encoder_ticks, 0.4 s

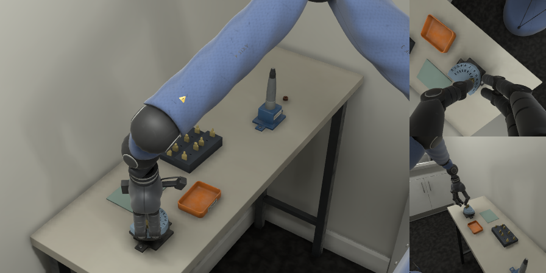R joints 128 -9 -117 100 -63 24 56, 657 217 93, 17 -14 -98, -74 63 -22, 15, tips 0 -20 176, 15 17 178, -15 17 178. Torso joints 572. Base. Camera -181 795 1126, 59 -52 -62, -67 -75 0
3503,1945,718,3185,1332,2327,2680,15,0,-20,176,15,17,178,-15,17,178,572,0,0,2048

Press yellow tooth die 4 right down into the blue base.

3510,1956,728,3173,1316,2358,2689,13,0,-19,177,15,18,178,-15,17,178,571,0,0,2048
